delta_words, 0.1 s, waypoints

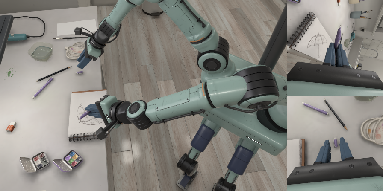R -278 784 814, -63 77 -11, -17 0 99, 28. L -177 698 496, -75 50 43, -32 -85 42, 9. Camera 846, 0 78 62, 100 0 0

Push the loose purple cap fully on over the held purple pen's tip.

R left 15 down 33 near 5 ccw 1 open 1 L right 0 tipleft 1 close 9
